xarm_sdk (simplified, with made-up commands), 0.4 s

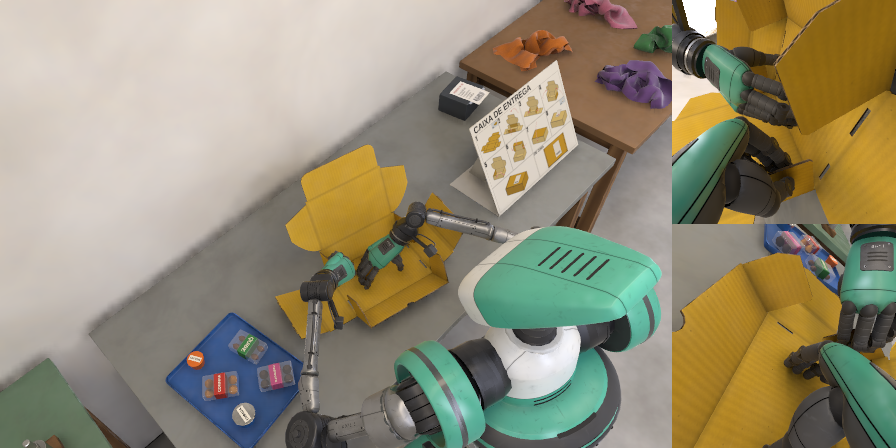R 508 49 15, 1 2 -100, -1 100 2, 96, tips 15 -9 123, 21 104 124, 5 103 124, -12 104 122, -28 101 104. L 560 175 57, 65 5 -76, -7 100 0, 0, tips 13 -42 122, 21 -55 125, 5 -55 124, -12 -55 122, -29 -54 110. Base. Camera -263 486 1378, 58 -23 -78, -46 -89 -7
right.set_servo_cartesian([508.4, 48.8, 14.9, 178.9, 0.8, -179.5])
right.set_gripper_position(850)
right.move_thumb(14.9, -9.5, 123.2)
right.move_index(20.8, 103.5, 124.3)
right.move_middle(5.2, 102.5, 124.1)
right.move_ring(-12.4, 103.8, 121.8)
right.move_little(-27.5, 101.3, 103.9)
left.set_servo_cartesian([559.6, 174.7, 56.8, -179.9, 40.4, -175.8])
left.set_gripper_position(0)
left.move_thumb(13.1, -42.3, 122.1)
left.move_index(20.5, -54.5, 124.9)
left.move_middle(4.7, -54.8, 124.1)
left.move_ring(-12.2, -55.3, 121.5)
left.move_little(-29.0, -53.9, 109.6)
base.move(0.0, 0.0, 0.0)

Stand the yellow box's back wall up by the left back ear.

right.set_servo_cartesian([509.8, 42.2, -3.8, 181.6, -0.2, -179.9])
right.set_gripper_position(727)
right.move_thumb(15.2, -5.3, 124.0)
right.move_index(20.7, 103.6, 124.9)
right.move_middle(3.3, 84.1, 127.8)
right.move_ring(-12.3, 104.0, 121.8)
right.move_little(-27.6, 102.6, 103.7)
left.set_servo_cartesian([558.3, 176.1, 44.7, -180.2, 39.2, -176.0])
left.move_thumb(20.1, -63.3, 112.1)
left.move_index(19.8, -39.8, 118.5)
left.move_middle(4.8, -49.1, 121.8)
left.move_ring(-12.2, -54.2, 121.3)
left.move_little(-27.4, -52.1, 108.9)
base.move(0.2, 0.0, 0.0)
